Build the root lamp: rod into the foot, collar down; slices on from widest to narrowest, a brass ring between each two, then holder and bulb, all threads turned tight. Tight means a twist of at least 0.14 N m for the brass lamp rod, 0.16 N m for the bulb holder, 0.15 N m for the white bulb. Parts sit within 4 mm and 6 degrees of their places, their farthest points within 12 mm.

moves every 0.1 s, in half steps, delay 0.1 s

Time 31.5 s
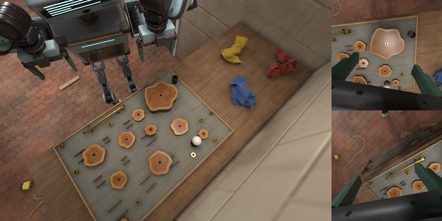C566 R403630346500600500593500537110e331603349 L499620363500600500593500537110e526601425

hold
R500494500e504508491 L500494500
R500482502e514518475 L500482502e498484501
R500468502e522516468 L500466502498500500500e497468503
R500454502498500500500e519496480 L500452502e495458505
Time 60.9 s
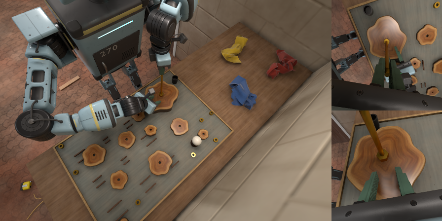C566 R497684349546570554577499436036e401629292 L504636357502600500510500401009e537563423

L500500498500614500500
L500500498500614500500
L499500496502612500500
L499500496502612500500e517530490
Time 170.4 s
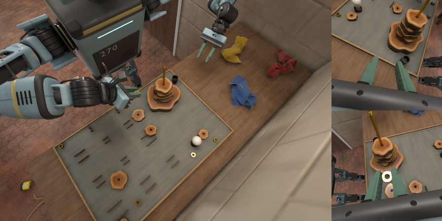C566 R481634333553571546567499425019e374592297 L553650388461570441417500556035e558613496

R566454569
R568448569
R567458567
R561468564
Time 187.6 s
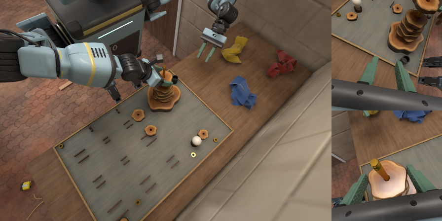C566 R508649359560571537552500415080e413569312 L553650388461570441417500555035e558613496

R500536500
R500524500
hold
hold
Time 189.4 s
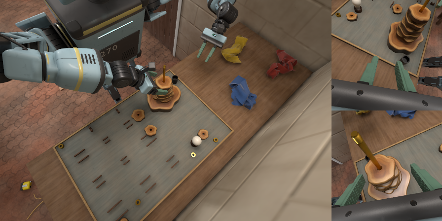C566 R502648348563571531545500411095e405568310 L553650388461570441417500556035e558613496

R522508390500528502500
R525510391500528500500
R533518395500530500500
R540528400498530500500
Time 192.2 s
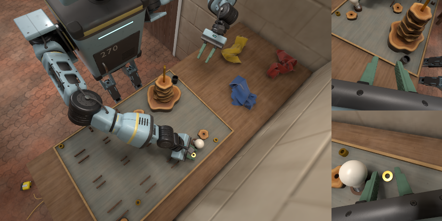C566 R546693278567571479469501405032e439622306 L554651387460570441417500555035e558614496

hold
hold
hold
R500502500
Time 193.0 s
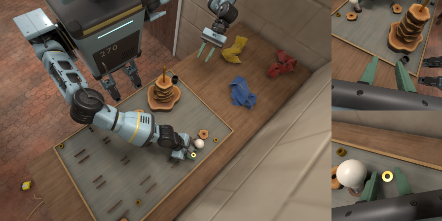C566 R545693279567571477469499405032e440622307 L553650389461570441417500556035e558614496

hold
hold
R500500500500500500468
hold
hold
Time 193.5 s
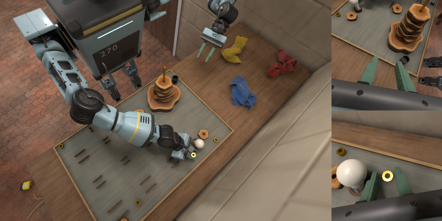C566 R545693279567571477468499405029e440622307 L553650388461570441417500555035e558614496

hold
hold
hold
R500488502
R497464503
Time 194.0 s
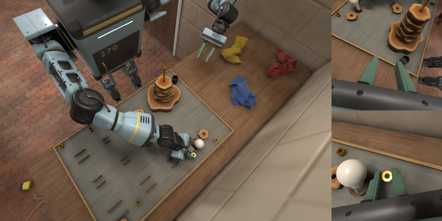C566 R545693279567571477468499405021e440622307 L553650388461570441417500556035e558614496

R485442513500494500500
R466434531500484500500
R452432546500478500500
R445432553500476500500
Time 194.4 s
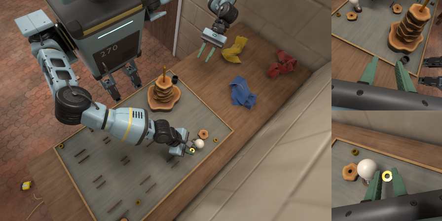C566 R540681284568571482476499403021e434613304 L553650388460570441417500556035e558614496

R439434558502474500500
R439436560502474500500e427450479
R441434560500474502500
R444434565500472502500
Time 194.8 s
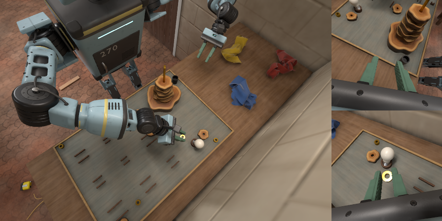C566 R527666296571571495494499400021e418600298 L553650388460570441417500556035e558614496

R451432569502472500500
R457434572502474500500
R464432574500474500500
R472432578500474500500e474476504
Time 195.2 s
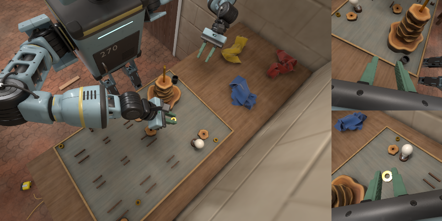C566 R517651311570571509514499401021e405594296 L553650388460570441417500556035e558614496

R481432582501474502500e486474507
R486432585500474502500
R490438586500472500500
R493430585500474498500
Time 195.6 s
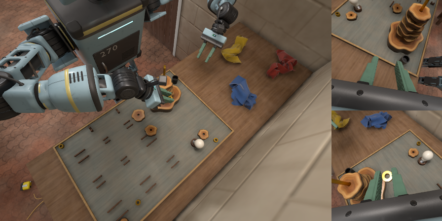C566 R513636329567571522533499405021e402588298 L553651388460570441417500556035e558614496

R491436584502474500500
R488440586502474500500
R485454583500480500500
R479476573500490500500e504468517
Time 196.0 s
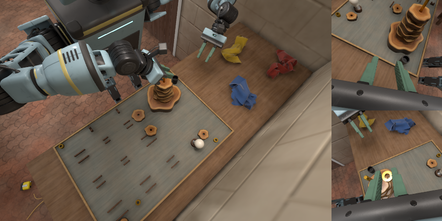C566 R511622348561571535550499414021e405585300 L553650388461570441417500556035e558614496

R477496554
R484514531
R493520513
R500512502
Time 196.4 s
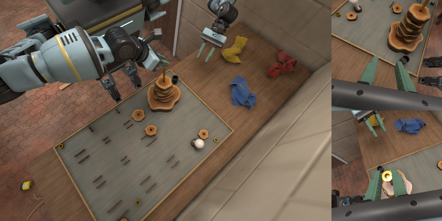C566 R507622358560571536552499415021e405579302 L553650388461570441417500556035e558614496

hold
hold
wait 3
R500502498
hold
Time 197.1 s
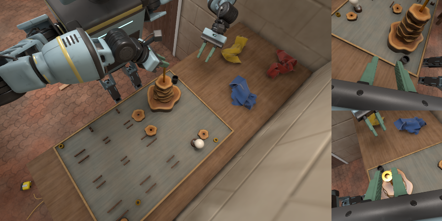C566 R507623358560571536552499415021e405580302 L553650388461570441417500556035e558614496

R502500499
hold
R500500500
hold
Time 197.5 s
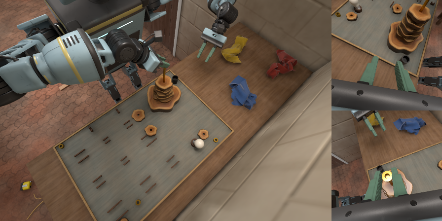C566 R507623358560571536552499415021e405580302 L553650388461570441417500555035e558614496

hold
R500502500
R500506500
R500510502
R500510500
R500506500
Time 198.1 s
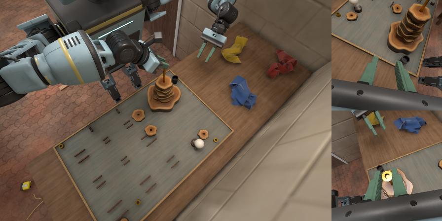C566 R507625358560571536552499415021e405580302 L553650388461570441417500555035e558614496

hold
hold
R502502500
R502506500
R500512500
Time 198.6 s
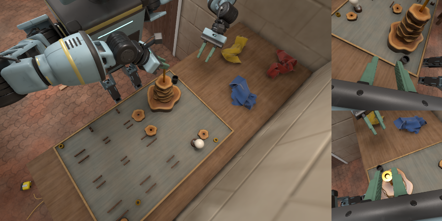C566 R507626358560571536552499415021e406580302 L553650388461570441417500555035e558614496

R500516500
hold
hold
hold
hold
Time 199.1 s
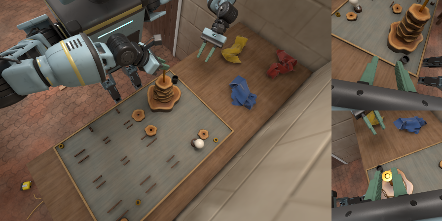C566 R507627358561570537552499415020e406581302 L553650388461570441417500555035e558614496

R500504500
R500496500
R500494498
R500492498
R500500500
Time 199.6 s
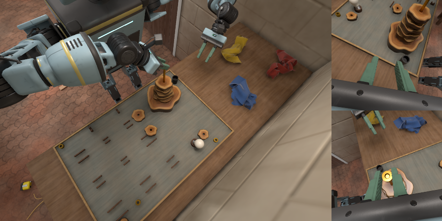C566 R507626358560571536552499415020e406581302 L553650388460570441417500556035e558614496

R500506500
R500510500
R500508500
hold
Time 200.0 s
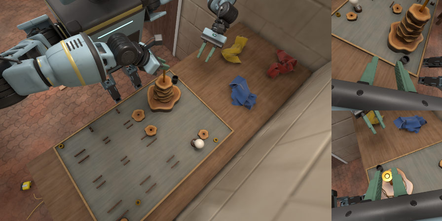C566 R507627358560571536552499415020e406581302 L553650388461570441417500556035e558614496

R498502500
hold
hold
R500520500
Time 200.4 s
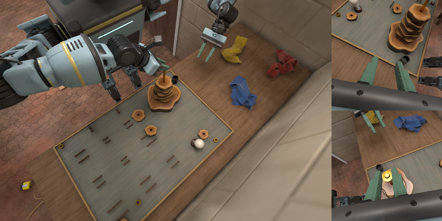C566 R507628358560571536552499415020e406581302 L553650388461570441417500555035e558614496

R500542500
R500562500e513514497
R500574500e515512497
R500576500e519514498
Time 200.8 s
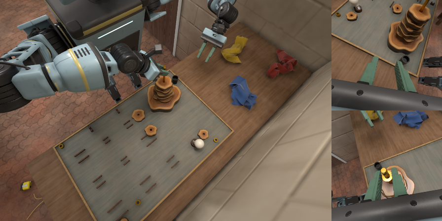C566 R507638358560571536552499415020e407583301 L553650388461570441417500555035e558614496

R500566500e519512498
R500548500
R500530500
R498516500
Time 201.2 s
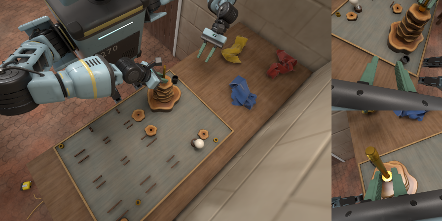C566 R507651358560571537553499415020e411586300 L553650388461570441417500555035e558614496

hold
hold
hold
R500502500500500502540
R500502500500500502540
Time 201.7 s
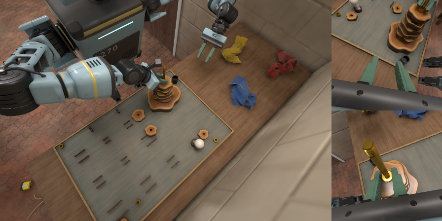C566 R507652358561571537553499415020e411587300 L553650388461570441417500555035e558614496

R502500500500500500540
R500500500500500500540
R500500500500500500540
R500500500500500500540
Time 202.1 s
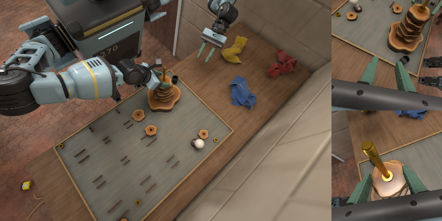C566 R507652358560571537553499415070e411587300 L553650388461570441417500556035e558614496

hold
hold
hold
hold
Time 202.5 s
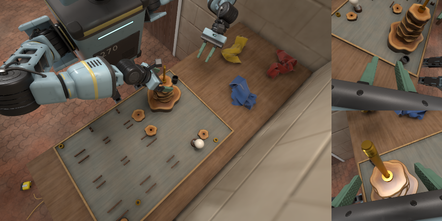C566 R507652358560571537553499415110e411587300 L553650388461570441417500556035e558614496

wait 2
R491490496
R478474487
R463472475500494500500
R447484463500484500500
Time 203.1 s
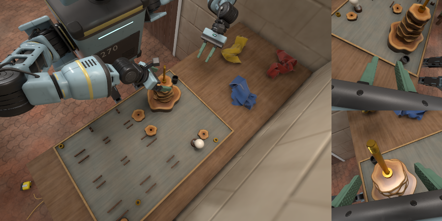C566 R504649356560571537553499415110e408587299 L553650388460570441417500556035e558614496

R441512453500478500500
R446544450500476500500
R450566451500474500500
R450572451500474500500e450572486
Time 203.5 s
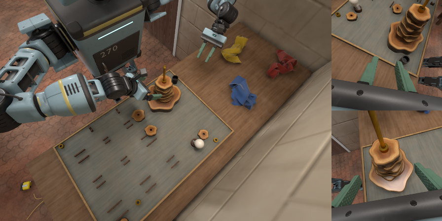C566 R491654346553571546566499425110e393600293 L553650388461570441417500555035e558614496

R448572451500474500500e454560493
R448570449500474500500
R450568451500476502500
R453562456498478501500
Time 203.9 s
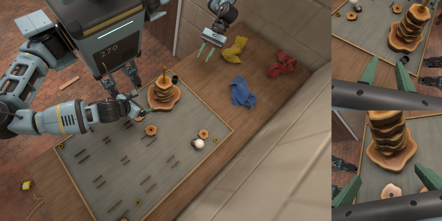C566 R480669335543571556579500439110e382615291 L553650388461570441417500555035e558614496

R461552464498482500500
R471542473500488500500
R482526481
R494512492
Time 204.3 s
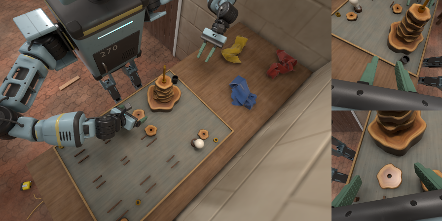C566 R472680328536571561586500449110e377623291 L553650388461570441417500555035e558614496

R499502498
R500500500
hold
R506508508500500500473
R513520522
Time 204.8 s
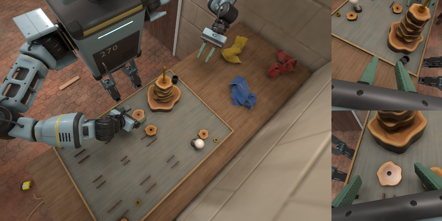C566 R472680328536571561586500449110e376623291 L553650388461570441417500555035e558614496

R516534526
R512548519
R506548508e516516500
R501538502
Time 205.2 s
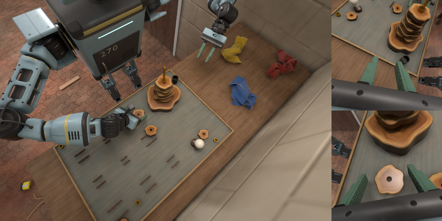C566 R474688332536571561586500449083e381627291 L553650388461570441417500555035e558614496

R500524500
hold
hold
hold
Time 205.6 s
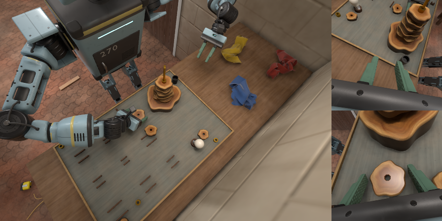C566 R475693332536571561586500449083e382629291 L553650388461570441417500555035e558614496

R500500500500500500460
R500500500500500500460
R500500500500500500460
R500500500500500500490
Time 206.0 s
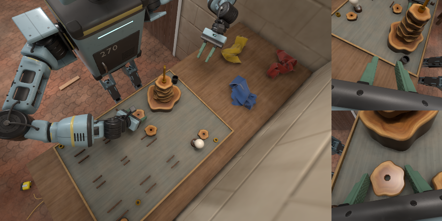C566 R475693332536571561586500449072e382629291 L553650388461570441417500556035e558614496

R500500500500500500490
R500500500500500500490
R500488500
R500464500
R507440506
R515422514500498500500
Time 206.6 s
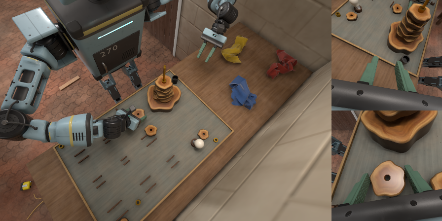C566 R475690332536571561586500449072e381627291 L553650388460570441417500556035e558614496

R522414520e517456498
R528410523500498500500
R531408526500498500500
R531408526
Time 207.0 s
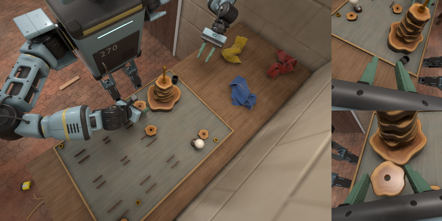C566 R479671336536571561586500450072e384618291 L553650388461570441417500556035e558614496

R531408526500498500500
R531408526e534452506
R531408526502498499500e533450508
R529408527
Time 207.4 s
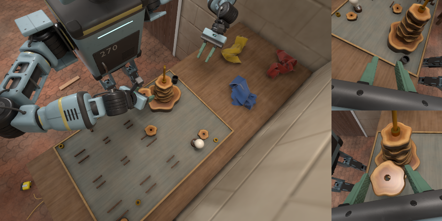C566 R486651342535571561587500451072e392609291 L553650388461570441417500556035e558614496

R529410527500498500500
R531406526
R536416529
R547430538e554458523
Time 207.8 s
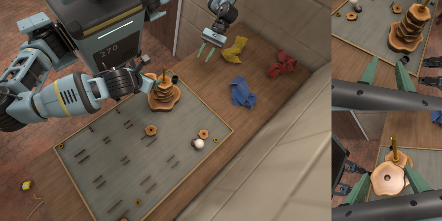C566 R493631347534571561588500452072e400598294 L553650388461570441417500556035e558614496

R553452545502498500500e558466524
R553480545e558476524
R543506535e548498515
R526514520e525502508
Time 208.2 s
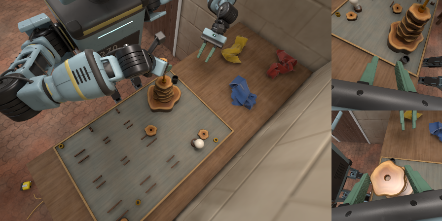C566 R504621356533571562588501453072e412591299 L553651388460570441417500555035e558614496

R508520508e506508499
R501510502
R500504500
hold
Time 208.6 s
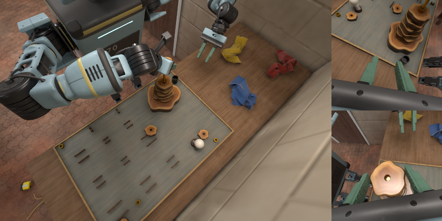C566 R507623359533571562588500453072e416592300 L553650388461570441417500556035e558614496

hold
hold
hold
R500502500
R500508500
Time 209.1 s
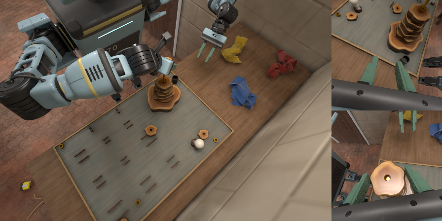C566 R507623359533571562588500453072e416592300 L553650388461570441417500556035e558614496

R500512500
R500510500
R500506500
hold
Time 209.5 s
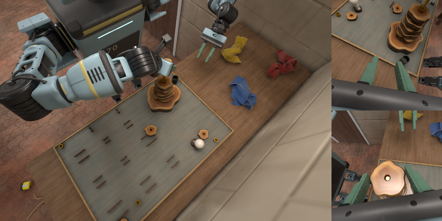C566 R507626359533571562588500453072e416593299 L553650388461570441417500556035e558614496

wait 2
R500502500
R500504502
R500510502
R500516500
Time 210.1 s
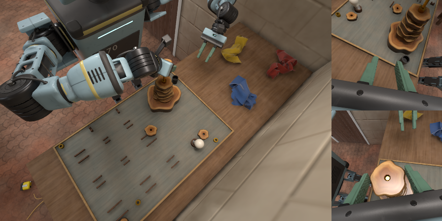C566 R507626360533571562588500453072e416593299 L553650388461570441417500555035e558614496

hold
hold
R500500500
hold
hold
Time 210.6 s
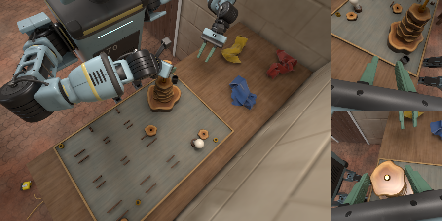C566 R507628360533571562588500453072e416594299 L553650388461570441417500555035e558614496

R500502500
R500504500
R500504500
hold
hold
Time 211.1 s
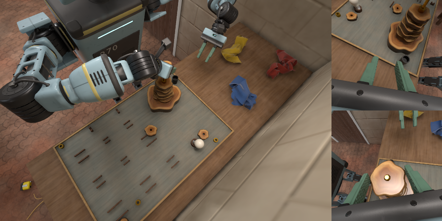C566 R507629360533571562588500453072e416595299 L553650388461570441417500555035e558614496

R500516500
R500536500
R500554500
R500564500
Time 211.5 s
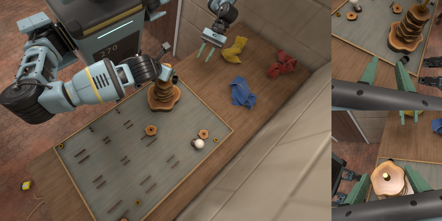C566 R507634360533571562588500453072e416597298 L553650388461570441417500555035e558614496

R500564500e499524494
R500554498
R498540500
R498528500
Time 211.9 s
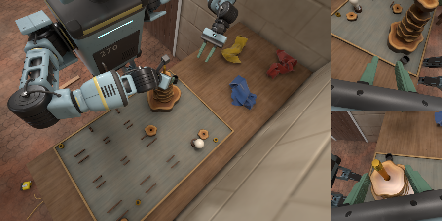C566 R507647360533571562588500453072e417602297 L553650388461570441417500556035e558613496

R500512500
hold
hold
R500504500500500500515 L506508475500498500518
L512518447500496500500
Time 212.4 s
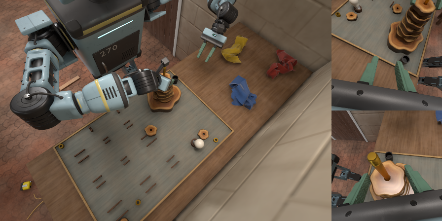C566 R507649360533571562588500453072e417604297 L553650388461570441417500555035e558613496

L518526424500486500500
R501494496 L521530408500474500500e525466428
R491480484 L523534403500468500500
R481464467500504500500 L524534399500464498500
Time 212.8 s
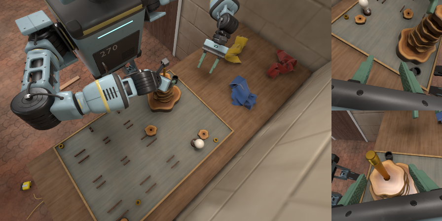C566 R507650359533571562588500453087e417604296 L557656373467570437411500546053e563608483

R465464447500514500500 L524536397500464500500e517484408
R452472433500524500500 L524532397498466500500e511484400
R441492429500528500500 L524534399500466500500e506488397
R433506427498530500500e389494491 L524530397499466498500e499490391
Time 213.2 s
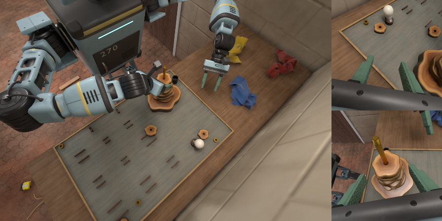C566 R500643349540571559583500444087e404602294 L562664351484571431403500522053e567603462

R429520424500532500500e388506496 L524538399500464500500e496512394
R432514422500532500500e388508503 L526530397498464500500e489518397
R429520424500530500500e395516510 L526536399500466500500
R429518424500530500500 L525534401500466500500
